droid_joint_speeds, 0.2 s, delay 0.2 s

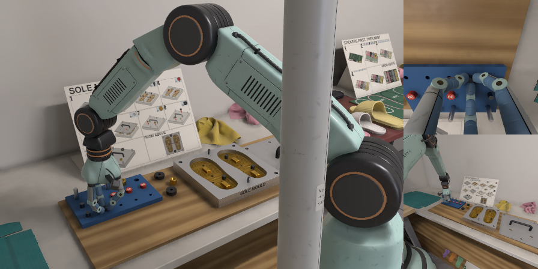R joints -25 46 84 -5 43 -31, 508 250 43, 1 0 -100, 51 86 0, 9, tips 0 -13 147, 11 6 148, -10 6 147. Torso joints 280. Base. Camera -297 527 657, 73 -53 -44, -58 -82 3

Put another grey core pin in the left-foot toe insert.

[0.00, -0.07, 0.01, 0.00, 0.06, 0.00, 1.00, 0.000, 0.008, -0.003, -0.008, -0.003, -0.005, 0.006, -0.006, -0.004, 0.000, 0.000, 0.000, 0.00]
